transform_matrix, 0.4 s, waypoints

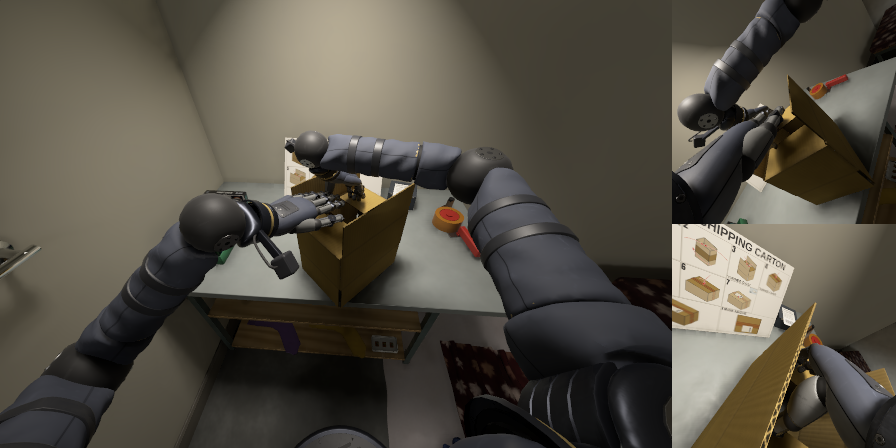R 632 -213 1011, 0 0 -100, 45 -90 0, 89, tips 15 -5 124, 21 99 126, 4 98 125, -13 100 122, -28 99 105. L 468 -85 1059, 27 -20 -94, -46 83 -31, 30, tips 55 -104 74, 27 -144 97, 4 -154 102, -17 -145 98, -40 -121 88. Base. Head -19 41. Camera 129 -27 1397, 71 -24 -66, -33 -95 0
right matrix: 0.895 0.446 0.003 0.632 0.446 -0.895 0.003 -0.213 0.004 -0.001 -1.000 1.011; gripper: 0.089; thumb: 0.015 -0.005 0.124; index: 0.021 0.099 0.126; middle: 0.004 0.098 0.125; ring: -0.013 0.100 0.122; little: -0.028 0.099 0.105
left matrix: -0.843 -0.464 0.271 0.468 -0.521 0.830 -0.200 -0.085 -0.132 -0.310 -0.942 1.059; gripper: 0.030; thumb: 0.055 -0.104 0.074; index: 0.027 -0.144 0.097; middle: 0.004 -0.154 0.102; ring: -0.017 -0.145 0.098; little: -0.040 -0.121 0.088
base: 0.000 0.000 0.000
head: -0.332 0.722

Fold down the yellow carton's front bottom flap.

right matrix: 0.894 0.448 0.000 0.632 0.448 -0.894 0.005 -0.213 0.003 -0.005 -1.000 1.007; thumb: 0.015 -0.006 0.124; middle: 0.004 0.096 0.126
left matrix: -0.673 -0.552 0.493 0.423 -0.705 0.680 -0.202 -0.162 -0.223 -0.483 -0.846 1.059; thumb: 0.056 -0.104 0.075; middle: 0.004 -0.153 0.102; ring: -0.017 -0.145 0.097; little: -0.040 -0.123 0.085
head: -0.328 0.723
